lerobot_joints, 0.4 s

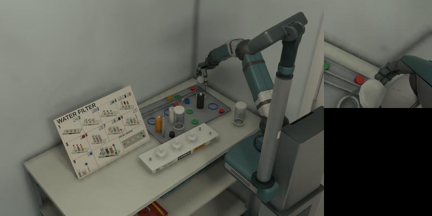R joints 17 49 80 15 0, 727 -194 128, 0 0 -100, 95 -30 0, 72, tips 15 3 125, 24 90 125, 6 90 126. Torso joints 691. Base. Camera -696 1084 1378, 65 -46 -61, -58 -81 -1
{"j1.pos": 17.5, "j2.pos": 49.0, "j3.pos": 79.6, "j4.pos": 14.5, "j5.pos": 0.3, "grip.pos": 75, "thumb_x.pos": 15.3, "thumb_y.pos": 3.1, "thumb_z.pos": 124.6, "index_x.pos": 24.0, "index_y.pos": 90.5, "index_z.pos": 125.2, "middle_x.pos": 6.3, "middle_y.pos": 90.0, "middle_z.pos": 125.6, "t1.pos": 690.8, "forward.pos": 0.0, "left.pos": 0.0, "turn_left.pos": 0.0}

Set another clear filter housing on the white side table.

{"j1.pos": 17.5, "j2.pos": 49.0, "j3.pos": 79.6, "j4.pos": 14.6, "j5.pos": 0.2, "grip.pos": 64, "thumb_x.pos": 15.4, "thumb_y.pos": 8.3, "thumb_z.pos": 124.6, "index_x.pos": 24.0, "index_y.pos": 82.8, "index_z.pos": 125.2, "middle_x.pos": 6.3, "middle_y.pos": 82.9, "middle_z.pos": 125.6, "t1.pos": 690.8, "forward.pos": 0.0, "left.pos": 0.0, "turn_left.pos": 0.0}
